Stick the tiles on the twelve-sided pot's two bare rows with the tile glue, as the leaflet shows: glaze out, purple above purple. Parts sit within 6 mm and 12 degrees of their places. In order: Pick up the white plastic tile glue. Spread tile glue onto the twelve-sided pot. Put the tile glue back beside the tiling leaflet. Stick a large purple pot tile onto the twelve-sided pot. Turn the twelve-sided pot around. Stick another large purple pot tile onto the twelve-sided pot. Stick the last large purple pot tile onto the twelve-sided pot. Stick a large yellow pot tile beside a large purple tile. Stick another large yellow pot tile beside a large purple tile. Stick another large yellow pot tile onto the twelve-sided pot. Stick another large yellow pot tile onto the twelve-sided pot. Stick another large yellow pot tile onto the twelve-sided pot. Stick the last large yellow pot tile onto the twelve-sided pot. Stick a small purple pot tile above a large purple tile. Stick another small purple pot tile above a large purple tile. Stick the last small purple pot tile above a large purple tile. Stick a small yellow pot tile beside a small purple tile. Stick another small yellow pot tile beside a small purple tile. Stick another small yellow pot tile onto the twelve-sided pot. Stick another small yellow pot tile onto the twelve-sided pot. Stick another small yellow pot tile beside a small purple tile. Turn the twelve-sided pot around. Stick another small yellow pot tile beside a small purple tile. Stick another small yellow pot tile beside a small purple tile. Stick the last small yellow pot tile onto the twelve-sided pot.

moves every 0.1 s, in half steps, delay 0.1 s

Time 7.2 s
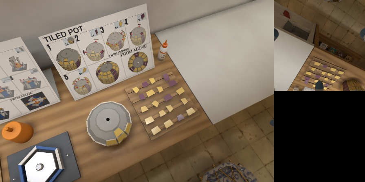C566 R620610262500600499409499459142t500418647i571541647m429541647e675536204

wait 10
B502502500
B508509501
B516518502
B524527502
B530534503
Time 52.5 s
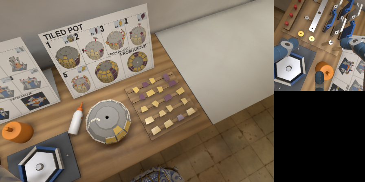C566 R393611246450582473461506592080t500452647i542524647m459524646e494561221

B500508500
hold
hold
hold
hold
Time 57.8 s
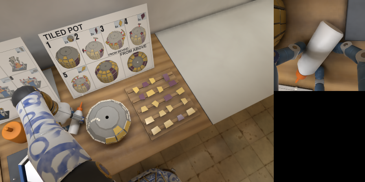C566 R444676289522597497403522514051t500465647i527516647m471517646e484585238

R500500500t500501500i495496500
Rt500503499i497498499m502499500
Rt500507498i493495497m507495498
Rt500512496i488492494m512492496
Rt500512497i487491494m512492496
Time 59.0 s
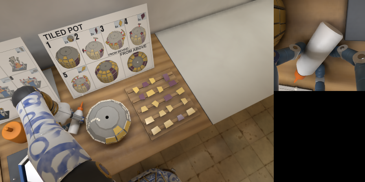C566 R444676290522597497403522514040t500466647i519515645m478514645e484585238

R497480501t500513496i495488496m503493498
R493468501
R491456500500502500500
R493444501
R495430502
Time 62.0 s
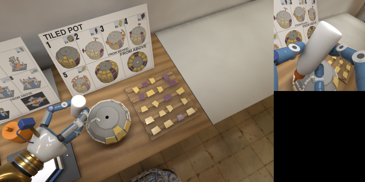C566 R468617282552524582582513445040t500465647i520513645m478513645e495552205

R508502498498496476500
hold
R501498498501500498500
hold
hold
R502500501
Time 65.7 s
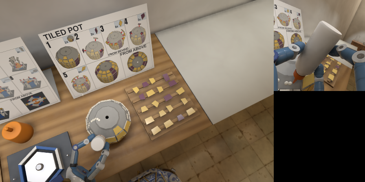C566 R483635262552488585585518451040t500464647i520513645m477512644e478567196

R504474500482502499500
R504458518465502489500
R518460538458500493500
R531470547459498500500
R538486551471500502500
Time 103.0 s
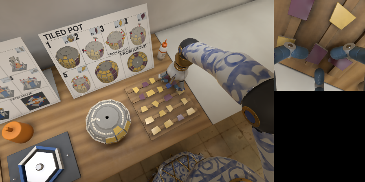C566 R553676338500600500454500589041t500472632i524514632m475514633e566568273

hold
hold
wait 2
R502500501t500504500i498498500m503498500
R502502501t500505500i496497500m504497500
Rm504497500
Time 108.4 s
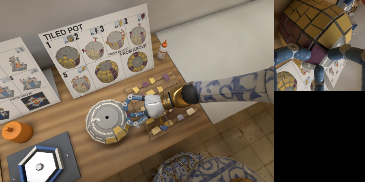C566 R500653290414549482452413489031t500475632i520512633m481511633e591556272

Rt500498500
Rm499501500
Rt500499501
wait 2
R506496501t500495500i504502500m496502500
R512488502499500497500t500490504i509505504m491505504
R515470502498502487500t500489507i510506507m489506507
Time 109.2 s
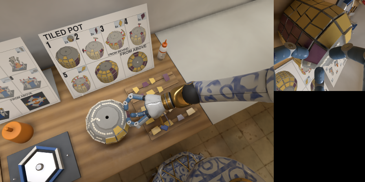C566 R500652290414549482453413489037t500472633i523513633m478513633e591556272

R511452501495506472500t500493506
R493438496492514452500e466442398
R475430495491520438500t500500501e441450384
R458436490493524432500e431474406
R442452488495528431500
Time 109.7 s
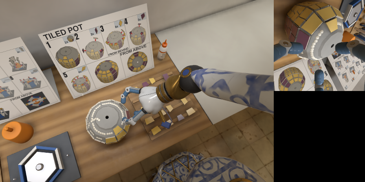C566 R501641290432572485427432499060t500462639i533519640m467519640e585545252

R433474488501532429500
R425502486506534428500
R428522485510532432500
R447528488511526449500
R471524491509518468500
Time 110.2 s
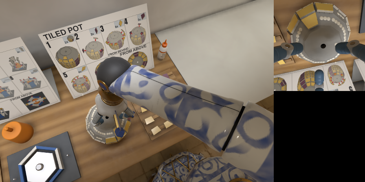C566 R484638287490599497404491526060t500462640i533519640m467519640e559553244

R488514493505508487500
hold
R500500500
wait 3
R501498503
hold
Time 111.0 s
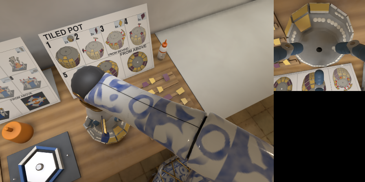C566 R482640286500600500405500531060t500462640i533519640m467519640e549560244

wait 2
Rt500498501i502501501m498501501
R500500500t500483505i514508505m486509505
Rt500457502i537521503m463522503
Rt500443493i551530494m449530494
Rt500447483i547527486m453527486
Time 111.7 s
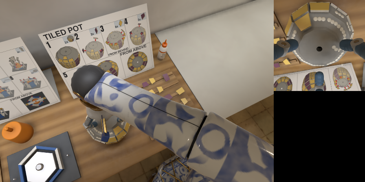C566 R482640286500600500405500531077t500453643i540523643m460523643e549560244

Rt500469486i531518484m469518484
Rt500485491
Rt500490493
hold
Rt500499497
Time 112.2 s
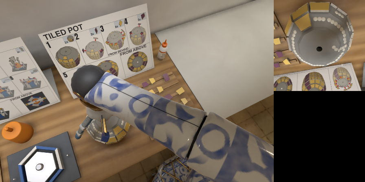C566 R482640286500600500405500531142t500392630i594555629m405555629e549560244

hold
R500504500t500504503i495497504m504498503
R500514500t500505504m505497503
R501528498t500505504
R501546498t500502501
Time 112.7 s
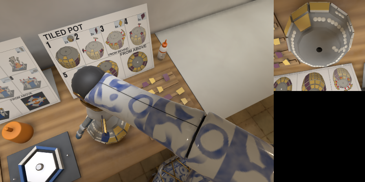C566 R482642286500600500405500531142t500394630i592553632m408553631e549560244

R500560500t500504503i494496504m504497504
R500566500t500501501i499500500m499500500
R502560501
R500542500500500500500
R501526498
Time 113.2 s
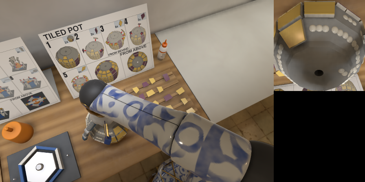C566 R482657286500600500405500531142t500398633i588551634m411551634e546564245

Rm500500499
hold
hold
hold
Rt500504503i496497503m504498503
Rt500504504m505497504
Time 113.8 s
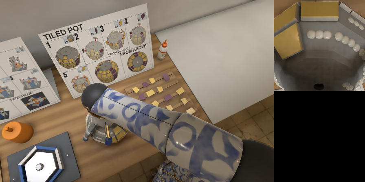C566 R483660286500600500405500531142t500398632i589552633m412551634e545565246

Rt500504504i496497504
Rt500504503i496498503m504498503
Rt500506504i495497504m505498504
Rt500506504i495497504m504498504
Ri496498503m504498503
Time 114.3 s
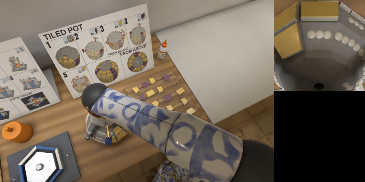C566 R482660286500600500405500531142t500405638i582548638m418548639e545565246

R500500500t500504503i496498503m500499500
Rt500501500i498499501m505497502
Rt500510504i485492507m517490508
Rt500519507i473484510m530483511
Rt500525508i466480510m537479511
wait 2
R500500500500492500500
R500498500500484500500
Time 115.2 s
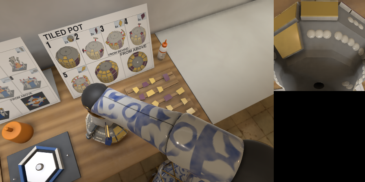C566 R482660286500600500405500530142t500410641i578545641m421545641e545565246

R502496501500472500500
R500496500500458500500
R500498500498444499500i470479510m538482511
R500496500498434499500
R500496500500428500500
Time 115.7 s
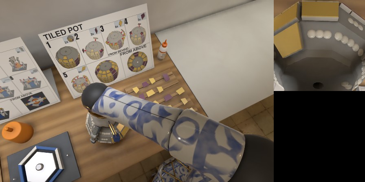C566 R482660286500600500400500497142t500409641i576546641m419544640e546565248

R499498497501426498500
R500498496499424497500i471478509m539483511
R501498498499424497500e504500509
R503498499501424498500
R504498497501424498500
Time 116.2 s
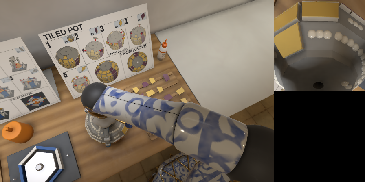C566 R482659286499600500423499436142t500410641i577546641m419545640e548564251

R504498497499424497500
R503498499499424497500t499523507i472477509m540483511
R503498499501424498500
R501496498502424497500
R503496499502426497500
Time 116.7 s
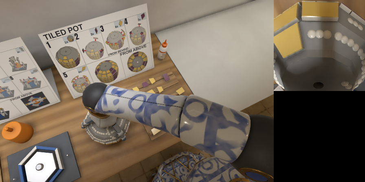C566 R482659285499600499479499402142t500410641i577546641m420545640e551564255

R503498499502426497500
R505498498502424497500
R504496497502424497500t499524508i473478509m541483511
R505496498502426497500t499524508
R504498500502430497500t499524508
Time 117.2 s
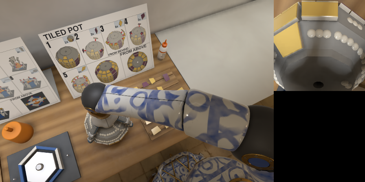C566 R482659285499600499544499410142t500409641i577545642m420545641e553566259

R504498500504440497500t499524508
R504498500504450497500t498524508
R504500500504462497500t498525508m540484510
R503502499504474497500t498525508
Rt498525508
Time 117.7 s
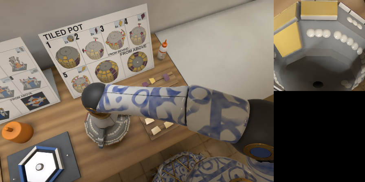C566 R482659285499600498578500437142t500409641i578544641m420545641e554567263

Rt498525508i473479509
Rt498525508
Rt498525508
Rt499519507i480485508m529487510
Rt499506503i493495504m509496505
Rt500499500i501500500m499500500
R503502502503496499500t500499499i501501499m499501499
R502502501t500499499i502501499m500501499
Rt500499499i502501498m500501499
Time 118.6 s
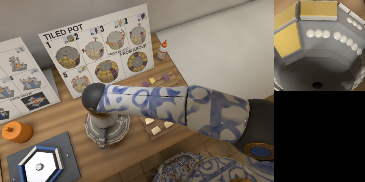C566 R482659285499600499580500440142t500406639i580545641m417546639e555567263

Rt500494495i505503495m497503496
Rt500488490i511507492m490507492
Rt500485487i514509490m486509489
Rt500490492i511507492m490507492
hold
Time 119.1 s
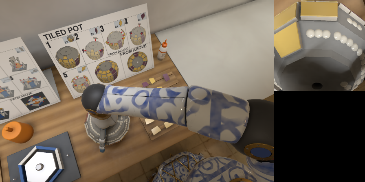C566 R482660285500600500580500441142t500393629i592553632m407553631e554567263

Rm499501499
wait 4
R500498500
R500490500
R501478498
R501458498
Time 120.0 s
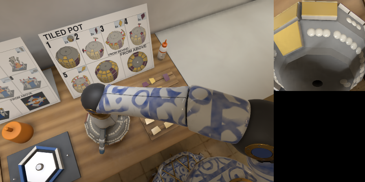C566 R482659285500600500580500441142t500391627i595555629m405555629e555567263

R500442500
R502436501
R502438501
R500452500
R500470500
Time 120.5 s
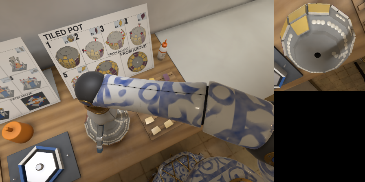C566 R482643285499600500580500441142t500391627i595555629m405555629e557562260

R498484499
hold
hold
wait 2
Rt500504504i497498503m503498503
Rt500512510i489494509m510494509
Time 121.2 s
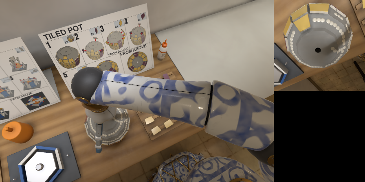C566 R482641285500600500581500441142t500391627i595555629m405555629e558562259

Rt500521516i481489515m519489515
Rt500523516i479488515m521488515
hold
Rt500509505m509495505
hold
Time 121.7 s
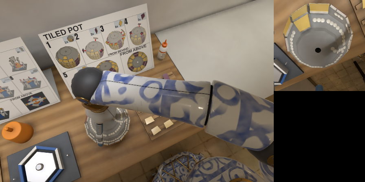C566 R482641285500600500581500441142t500413644i577544643m423544643e558562259

hold
R510494506500506500500t500503500i497498501m503498501
R521490512500512500500t500508500i492496500m508496500
R538484522500520500500t500511500i489494500m511494500
R552478529500526500500t500510499i491495499m509495499
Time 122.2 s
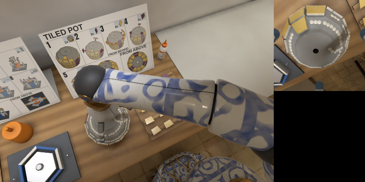C566 R484640286500600500578500437141t500422647i569539647m432539647e559560259

R569474536500534500500t500508499i491495499m509494499
R579476542500540500500t500506500i490494500m510494500
R582482546498542499500t500505500i489494500m511494500e545470486
R584488547499542497500t500506500i489494500m511494500
R585494545499542497500t500507500i490494500m511494500
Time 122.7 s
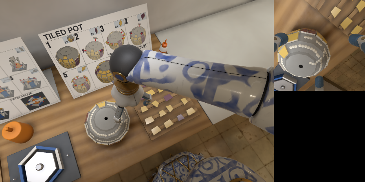C566 R503634296499600500554500416108t500435647i553530647m448530646e571552257

R586498546500542500500t500508500i490494500m511494500
R583506544500542500500t500508500i490494497m511494497
R578514544501542498500t500509500i490494494m510494493
R570530539499542497500t500509500i490494490m510494489
R562546533500542500500t500509500i489493489m510494489
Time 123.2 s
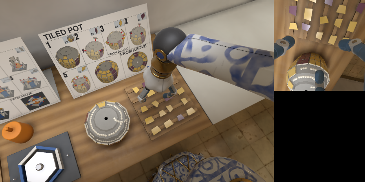C566 R525635308499600500517500401076t500447647i537521644m464521644e581547255

R552564527500542500500t500511495i491495492m504498494
R542576524501542498500t500512490i497498495m503498496
R538584522501540498500t500511488i498499498m503498498
R538584522502540501500t500511490m503498499
R536574518502536501500t500508499i493496498m504498498
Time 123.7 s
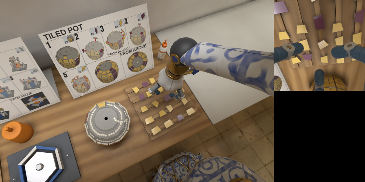C566 R537650315500600499481500402050t500462640i526515633m473516633e582550261

R529564514500532500500t500497503i499499500m501500500
R521546512501524498500t500498500
R514530508501514498500t500501496m499500501
R508512502502506501500t500504496i500501500m500499500
Rt500506497i492496496m508495496
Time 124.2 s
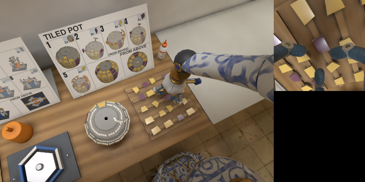C566 R545668319500600499453500411043t500468634i524514632m476514632e581555267

R500498500t500500499i500501500m500500501
Rt500501500i502501501m499501501
R500502500
R500508500
R499518502m499501500
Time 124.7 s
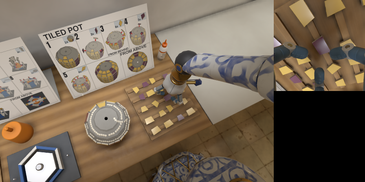C566 R545668319500600500453500412039t500471632i523514632m477513632e581555267

R499528502
R499534502
R500532500
R500522500
R500512500
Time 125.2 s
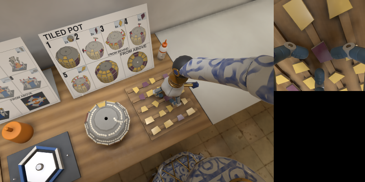C566 R545676319500600500453500412040t500472633i525514632m476514633e579558270

hold
hold
hold
R503498499500502500500
R503496499
R503496499500502500500
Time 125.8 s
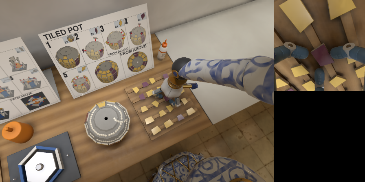C566 R545677319500600500452500412041t500472633i525514632m476514633e579559271

hold
hold
Rt500503500i498499500m502498500
Rt500505500i496497500m504497500
Rt500505500
Rt500504500i496497500m504498500
